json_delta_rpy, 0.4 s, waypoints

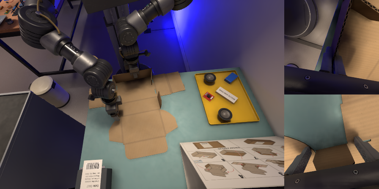R 614 -184 865, 0 0 -100, -99 16 0, 97. L 455 -31 891, 0 -1 -100, 99 -14 0, 3. Base. Camera 944 -91 1522, -49 8 -87, 31 95 -9

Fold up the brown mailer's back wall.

{"right": {"position": {"x": 0.4, "y": 3.7, "z": 15.0}, "rotation": {"roll": -0.6, "pitch": -3.5, "yaw": 1.1}, "grip": 0.80}, "left": {"position": {"x": 2.6, "y": 0.2, "z": -5.2}, "rotation": {"roll": 0.1, "pitch": -0.1, "yaw": 0.7}, "grip": 0.00}}
